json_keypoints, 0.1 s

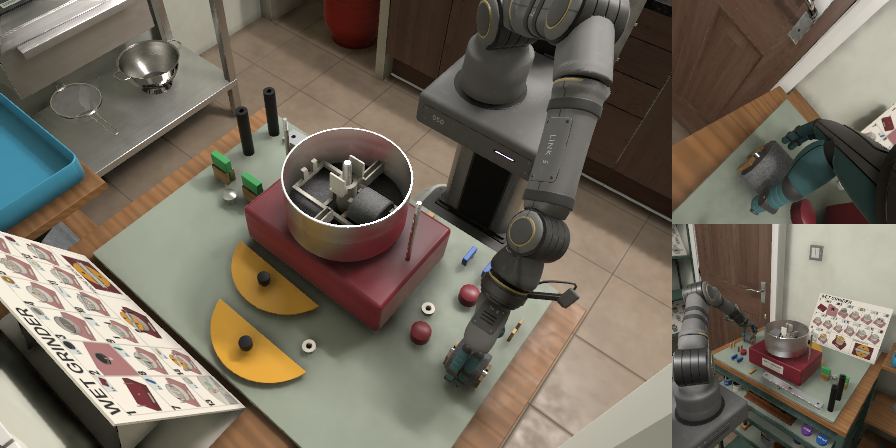R 578 287 58, 7 0 -100, 100 1 7, 75, tips 13 -4 104, 18 83 106, 4 83 106. Base. Camera 949 332 828, -45 -38 -81, -65 76 0
{"arm": {"points": [569.7, 287.4, 177.9, 530.7, 286.8, 54.9, 625.1, 287.8, 61.3], "thumb": [12.6, -4.5, 104.5], "index": [18.0, 82.6, 105.7], "middle": [3.7, 83.0, 105.5]}, "base": [0.0, 0.0, 0.000]}

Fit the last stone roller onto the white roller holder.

{"arm": {"points": [569.6, 286.9, 167.2, 530.8, 286.4, 44.2, 625.1, 287.4, 50.7], "thumb": [12.7, -4.5, 104.5], "index": [17.5, 82.1, 105.6], "middle": [3.7, 83.2, 105.5]}}
